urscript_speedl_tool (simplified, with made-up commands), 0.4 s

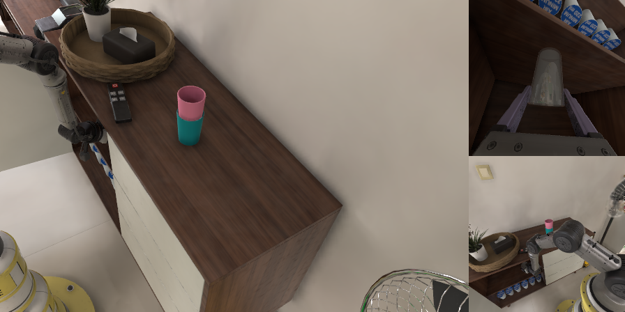R -265 1001 1006, 42 62 67, -85 0 53, 63. Camera 1089, 9 72 68, 99 -13 0

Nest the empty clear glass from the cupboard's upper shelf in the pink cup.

speedl(in_tool([0.010, 0.000, -0.047, 0.00, 0.00, 0.00]), a=5)
rq_move(73)
